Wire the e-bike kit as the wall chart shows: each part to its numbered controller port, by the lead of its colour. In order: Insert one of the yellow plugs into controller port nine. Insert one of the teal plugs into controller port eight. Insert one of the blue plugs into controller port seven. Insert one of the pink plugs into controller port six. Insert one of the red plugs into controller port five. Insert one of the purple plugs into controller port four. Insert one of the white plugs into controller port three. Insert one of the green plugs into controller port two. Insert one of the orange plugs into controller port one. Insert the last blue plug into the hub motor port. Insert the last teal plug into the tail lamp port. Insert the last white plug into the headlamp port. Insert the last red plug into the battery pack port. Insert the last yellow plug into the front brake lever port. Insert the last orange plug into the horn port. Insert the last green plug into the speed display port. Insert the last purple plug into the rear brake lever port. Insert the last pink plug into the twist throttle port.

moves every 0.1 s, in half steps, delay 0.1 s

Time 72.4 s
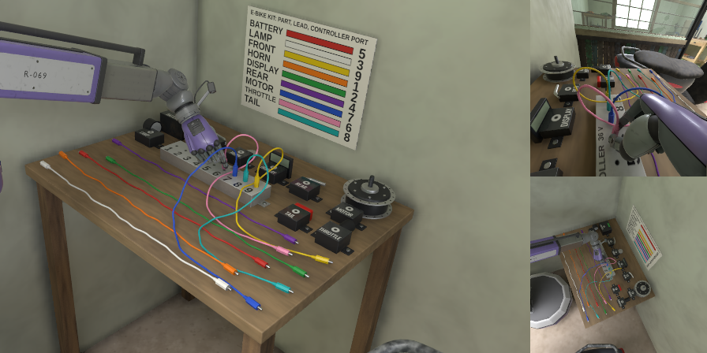C529 R488646540546586520533504406000t516539622i516561622m507532570r492528564l483531556e440596535

Rt501522489i504476491
R500504500t501525488i503473490
Rt502526487i501472488
hold
hold
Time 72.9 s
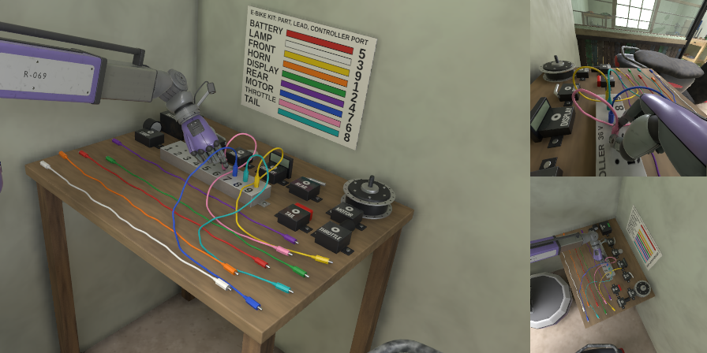C529 R488646540546586520534504406000t515540621i518561622m507532570r492528564l483531556e440596535

hold
R503504497501500503500
R506508496505500512500
R508510494507500519500
R508510494
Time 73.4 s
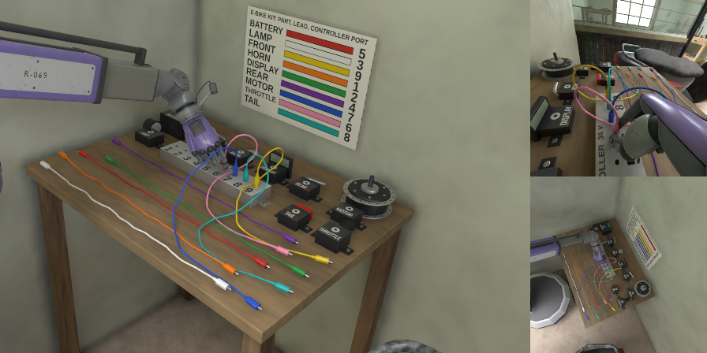C529 R489646540542588522533507406000t515539621i517561622m507532570r492528564l483531556e441595534

R505512497502500507500
hold
R503514499
hold
Rt503528485i504474490
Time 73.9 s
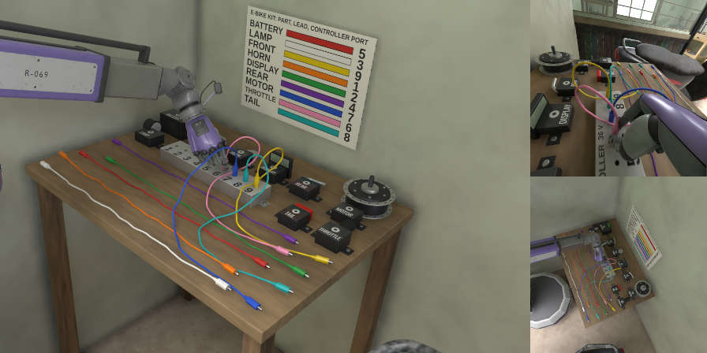C529 R489647540538589523533510406000t516539622i517560622m507532570r492528564l483531556e444594533

hold
hold
hold
R501514496
R502516494504500501500
R505516491511500504500
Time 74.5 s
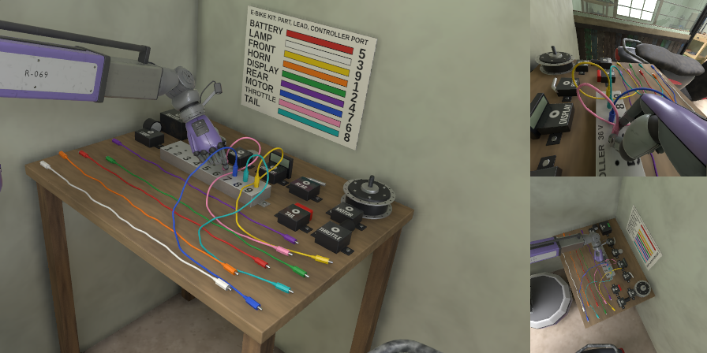C529 R489647540538589523533510406000t516540621i516561622m507532570r492528564l483531556e444594533

R505516491511502506500
hold
hold
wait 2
R503516497
hold
